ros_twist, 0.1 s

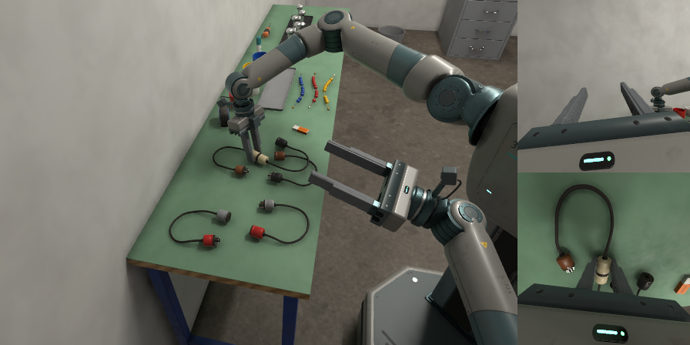R 381 -683 17, -6 18 -98, -94 -35 0, 31. L 485 -234 371, 53 -82 22, -85 -53 6, 80. Camera 850 141 829, -37 -63 -69, -85 53 -3

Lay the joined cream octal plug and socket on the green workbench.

right_twist: {linear: {x: 0.004, y: -0.001, z: -0.007}, angular: {x: -0.01, y: 0.02, z: 0.00}}
right_gripper: {position: 0.058}
left_twist: {linear: {x: 0.000, y: 0.000, z: 0.000}, angular: {x: 0.00, y: 0.00, z: 0.00}}
left_gripper: {position: 0.080}
